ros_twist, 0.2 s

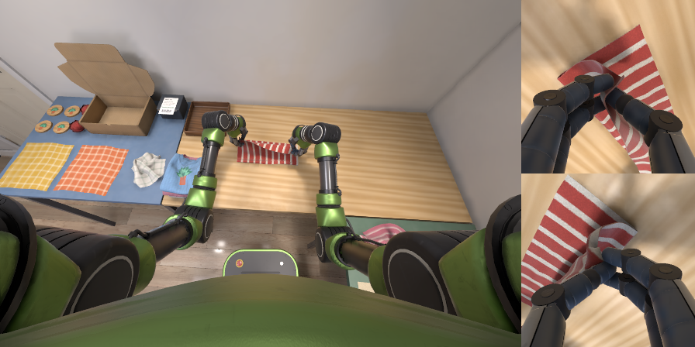R 581 -152 96, 9 8 -99, -79 -60 -12, 0, tips 0 -1 142, 12 3 146, -12 -1 144. L 637 90 91, 9 -8 -99, 75 -65 12, 0, tips 0 2 145, 12 -3 146, -12 -3 147. Base. Head 0 63. Camera 98 0 829, 45 0 -89, 0 -100 0

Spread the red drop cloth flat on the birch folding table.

right_twist: {linear: {x: -0.070, y: -0.008, z: 0.041}, angular: {x: 0.00, y: -0.12, z: 0.05}}
right_gripper: {position: 0.000}
right_thumb: {thumb_x: 0.000, thumb_y: 0.000, thumb_z: 0.000}
right_index: {index_x: 0.000, index_y: 0.000, index_z: 0.000}
right_middle: {middle_x: 0.000, middle_y: 0.000, middle_z: 0.000}
left_twist: {linear: {x: -0.104, y: 0.002, z: 0.054}, angular: {x: -0.03, y: -0.13, z: -0.01}}
left_gripper: {position: 0.000}
left_thumb: {thumb_x: 0.000, thumb_y: 0.000, thumb_z: 0.000}
left_index: {index_x: 0.000, index_y: 0.000, index_z: 0.000}
left_middle: {middle_x: 0.000, middle_y: 0.000, middle_z: 0.000}
cmd_vel: {linear: {x: 0.000, y: 0.000}, angular: {z: 0.00}}
head: {pan: 0.00, tilt: 0.00}
